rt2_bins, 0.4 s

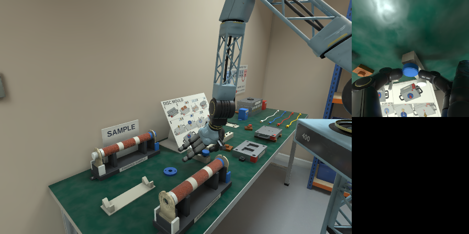R 433 -368 50, 15 -41 -90, 94 35 0, 35, tips 0 -30 158, 30 120 161, 0 29 160, -30 121 160. Base. Camera 542 486 482, 4 -96 -28, -100 -4 0

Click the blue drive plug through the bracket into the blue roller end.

0 128 128 130 128 128 128 226 128 134 126 128 117 137 128 120 125 128 117 137 128 128 128
